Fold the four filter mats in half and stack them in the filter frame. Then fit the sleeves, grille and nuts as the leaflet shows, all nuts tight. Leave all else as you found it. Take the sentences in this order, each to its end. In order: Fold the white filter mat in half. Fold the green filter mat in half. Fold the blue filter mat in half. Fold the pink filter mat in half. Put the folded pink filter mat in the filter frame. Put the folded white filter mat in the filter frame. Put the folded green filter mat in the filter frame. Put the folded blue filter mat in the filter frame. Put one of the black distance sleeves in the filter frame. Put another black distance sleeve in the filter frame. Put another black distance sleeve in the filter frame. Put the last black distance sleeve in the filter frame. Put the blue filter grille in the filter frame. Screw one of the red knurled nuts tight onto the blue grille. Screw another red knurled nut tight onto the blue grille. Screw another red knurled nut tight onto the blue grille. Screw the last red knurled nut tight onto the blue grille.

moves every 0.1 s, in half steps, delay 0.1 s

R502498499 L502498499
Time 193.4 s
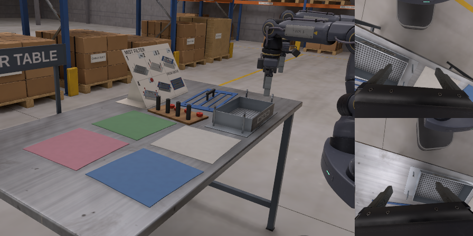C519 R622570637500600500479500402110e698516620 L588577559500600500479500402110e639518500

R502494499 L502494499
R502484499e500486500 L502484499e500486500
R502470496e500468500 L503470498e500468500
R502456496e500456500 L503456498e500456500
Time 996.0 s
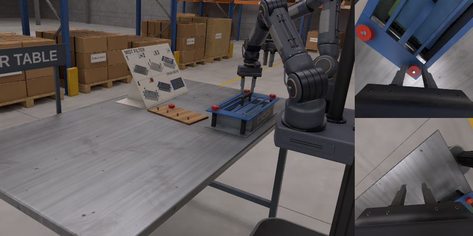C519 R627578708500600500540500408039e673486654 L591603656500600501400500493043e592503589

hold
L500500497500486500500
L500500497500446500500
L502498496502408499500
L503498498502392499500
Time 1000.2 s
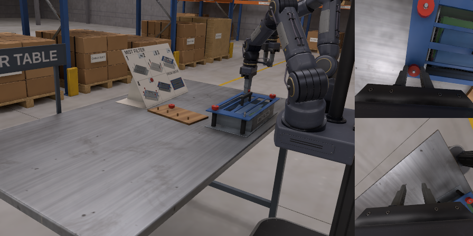C519 R627578708500600500540500408039e673486654 L591603656500600500452500412029e602502591

L500498497500522500500
L500498497500524500500
L500498497500522500500
L500498497500522500500
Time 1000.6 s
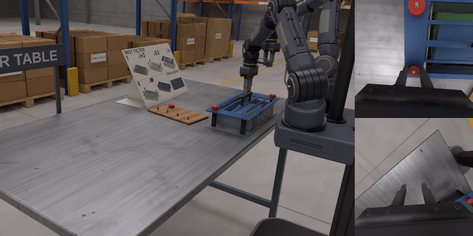C519 R627578708500600500540500408039e673486654 L591603656500600500441500419028e601502590

L500498497501522502500
L500500497501522502500
L502500496500522500500
L502500496500526500500
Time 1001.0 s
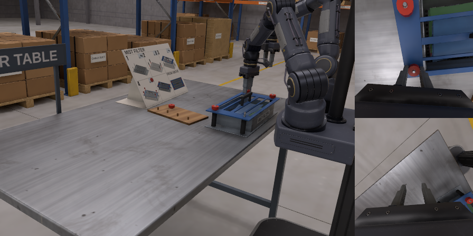C519 R627578708500600500540500408039e673486654 L591603656499600501430500429027e599502590

L500498497500526500500
L500498497500522500500
L500498497500516500500
L502498499500512500500
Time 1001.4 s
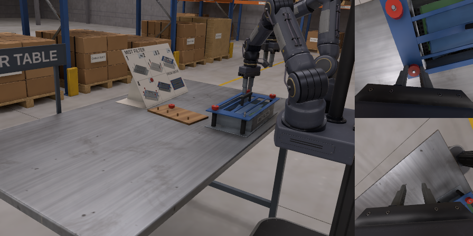C519 R627578708500600500540500408039e673486654 L591603656500600501420500440027e598502590

L502498499500510500500
L500498497500512500500
L500498497500512500500
L500498497500512500500
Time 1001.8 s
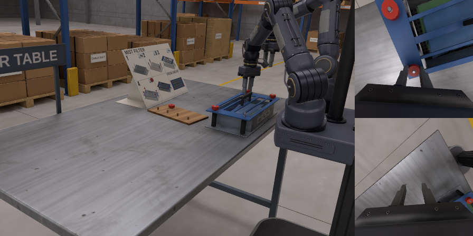C519 R627578708500600500540500408039e673486654 L591603656500600500417500445027e597502590

L500498497500512500500
L500498497500500500500
hold
hold
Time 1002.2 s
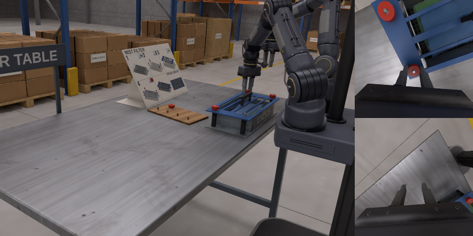C519 R627578708500600500540500408039e673486654 L591603656500600500414500448028e597502590

hold
hold
L500498497500500500515
hold
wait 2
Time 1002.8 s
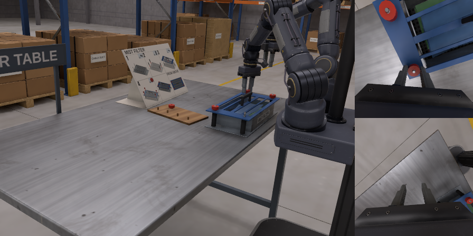C519 R627578708500600500540500408039e673486654 L591603656500600500415500447038e597502590

hold
hold
L500478497
L500460497
L500454497
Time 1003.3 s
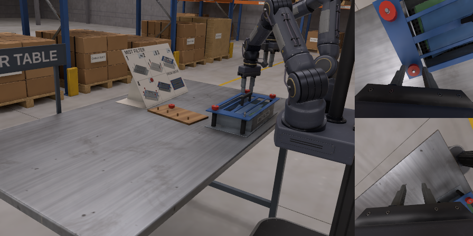C519 R627578708500600500540500408039e673486654 L591602656500600500415500447042e597502589

L496464495
L482472494500506500500
L463478489500512500500
L438484483500518500500
